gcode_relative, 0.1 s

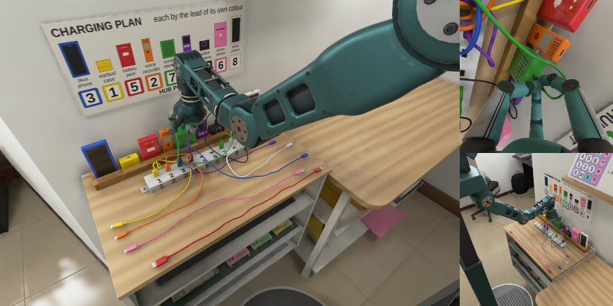R 655 34 114, 59 2 -81, 81 0 59, 1, tips 0 1 144, 11 6 151, -11 7 151. Base. Camera 10 283 592, 61 -42 -67, -55 -83 1

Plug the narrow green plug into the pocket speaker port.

G91 G1 X0.0 Y0.1 Z-1.3 A0.0 B0.0 C0.0 S21.2
